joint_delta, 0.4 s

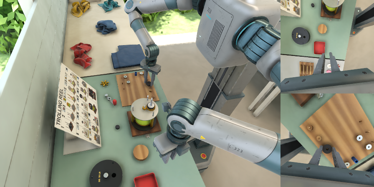R joints 67 41 -118 132 -134 73 59, 340 -185 28, 0 0 -100, 69 -73 0, 41. L joints 108 76 -116 124 88 -81 -29, 452 431 265, 0 0 -100, -97 -25 0, 19. Torso joints 865. Base. Camera 626 639 874, -18 -65 -74, -97 23 3

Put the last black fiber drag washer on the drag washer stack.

R577451549557610558550490 L500500500499500500499500 B500500500
